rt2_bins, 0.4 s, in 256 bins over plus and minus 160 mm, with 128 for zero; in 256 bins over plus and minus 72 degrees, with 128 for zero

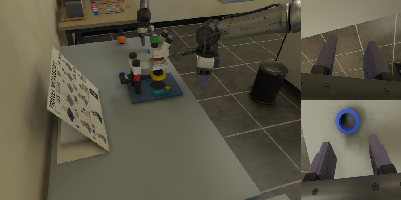R 290 -317 48, -5 31 -95, 98 17 0, 53. L 280 410 233, 0 0 -100, -45 -89 0, 44. Base. Camera 645 1016 694, -21 -74 -64, -96 27 -1

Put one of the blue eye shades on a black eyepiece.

0 127 132 123 128 128 128 112 128 128 128 128 128 128 137 128 128 128
